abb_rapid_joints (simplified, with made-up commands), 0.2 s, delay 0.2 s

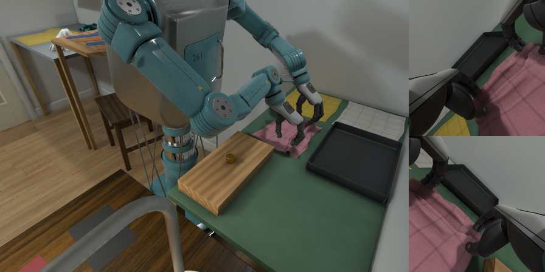R joints 57 0 -86 92 13 -97 93, 434 67 42, 0 0 -100, 99 -14 0, 36, tips 15 23 124, 21 72 125, 5 75 125. L joints 33 54 -51 117 27 -61 45, 459 231 41, 0 0 -100, -97 22 0, 31, tips 15 -25 124, 21 -72 126, 4 -71 125. Torso joints 291. Base. Camera 554 -647 552, -43 67 -60, 84 54 -1
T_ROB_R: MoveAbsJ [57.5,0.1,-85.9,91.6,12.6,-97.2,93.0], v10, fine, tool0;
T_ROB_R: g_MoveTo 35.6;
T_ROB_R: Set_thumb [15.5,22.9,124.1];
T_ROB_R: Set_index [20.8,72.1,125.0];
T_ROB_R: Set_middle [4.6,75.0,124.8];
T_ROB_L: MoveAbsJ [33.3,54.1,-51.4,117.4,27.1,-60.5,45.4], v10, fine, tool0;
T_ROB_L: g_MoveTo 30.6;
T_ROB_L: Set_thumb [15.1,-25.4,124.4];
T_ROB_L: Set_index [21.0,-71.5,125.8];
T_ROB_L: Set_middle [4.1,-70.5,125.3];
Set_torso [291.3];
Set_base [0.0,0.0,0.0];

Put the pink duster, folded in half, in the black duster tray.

T_ROB_R: MoveAbsJ [55.5,-0.6,-87.3,91.9,10.8,-97.7,94.5], v60, fine, tool0;
T_ROB_R: g_MoveTo 37.0;
T_ROB_R: Set_thumb [15.5,20.7,124.8];
T_ROB_R: Set_index [21.0,73.0,125.7];
T_ROB_R: Set_middle [4.6,73.0,124.8];
T_ROB_L: MoveAbsJ [30.9,55.0,-51.5,117.6,25.3,-58.4,46.2], v50, fine, tool0;
T_ROB_L: g_MoveTo 29.2;
T_ROB_L: Set_thumb [15.4,-24.4,124.1];
T_ROB_L: Set_index [21.0,-68.8,125.4];
T_ROB_L: Set_middle [4.1,-69.1,125.3];
Set_base [0.1,0.0,0.0];
